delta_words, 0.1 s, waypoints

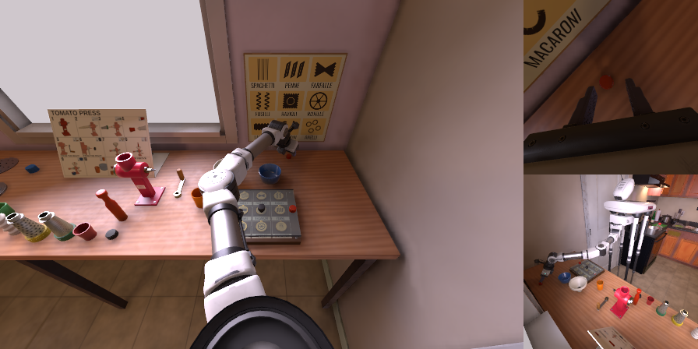R 136 551 753, 33 82 47, 82 0 -57, 46. Base. Head 0 43. Camera 607, 0 68 73, 100 0 0

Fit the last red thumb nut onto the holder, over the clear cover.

R right 1 down 13 away 21 tipaway 3 ccw 4 tipright 1 B500500500 E499499
